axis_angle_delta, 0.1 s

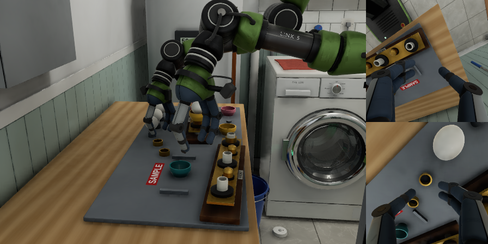R 586 -100 69, 0 0 -100, -54 -84 0, 45, tips 0 -32 145, 12 30 146, -12 31 146. L 438 285 191, 0 0 -100, 57 82 0, 46, tips 0 32 145, 12 -31 146, -12 -31 146. Base. Camera 373 971 470, 12 -94 -33, -99 -13 -1

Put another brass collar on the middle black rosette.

right position: 1.2 -0.4 -0.6; rotation: -0.04 -0.10 0.99 0.3; gripper: 4.5; thumb: 0.0 0.0 0.0; index: 0.0 0.1 0.0; middle: 0.0 0.0 0.0
left position: 0.0 0.0 0.0; gripper: 4.7; thumb: 0.0 0.1 0.0; index: 0.0 0.0 0.0; middle: 0.0 0.0 0.0
